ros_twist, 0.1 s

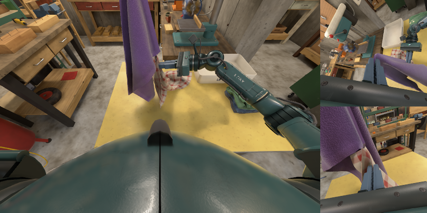R 528 -6 1041, 20 96 -21, 98 -20 -1, 2. L 497 89 1370, 61 -63 -47, -61 -1 -79, 3. Base. Head 0 54. Camera 102 0 1323, 58 0 -81, 0 -100 0

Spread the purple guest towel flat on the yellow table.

right_twist: {linear: {x: -0.003, y: -0.014, z: -0.022}, angular: {x: 0.00, y: 0.00, z: 0.00}}
right_gripper: {position: 0.000}
left_twist: {linear: {x: 0.000, y: 0.000, z: 0.000}, angular: {x: 0.00, y: 0.00, z: 0.00}}
left_gripper: {position: 0.000}
cmd_vel: {linear: {x: 0.000, y: 0.000}, angular: {z: 0.00}}
head: {pan: 0.00, tilt: 0.00}
